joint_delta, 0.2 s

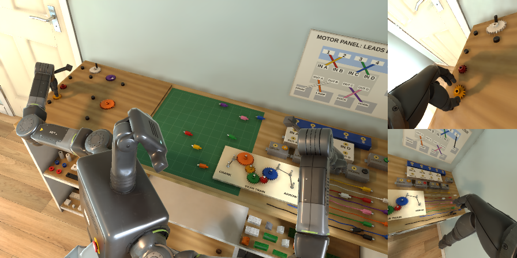R joints 122 41 -73 87 -101 97 -136, 563 -215 325, 0 0 -100, 100 0 0, 96, tips 15 -12 123, 21 106 124, 4 106 125, -13 107 122, -28 104 102. L joints 119 131 -86 69 55 -68 26, -7 866 47, 0 0 -100, -1 -100 0, 36, tips 15 -21 124, 24 -72 125, 6 -73 125, -10 -40 66, -22 -39 59. Torso joints 181. Base. Camera -47 -501 1058, 37 59 -72, 87 -49 4

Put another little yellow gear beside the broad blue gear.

L500502500504499498502499t500500500i500500500m500500500r500500500l500500499 B500500500
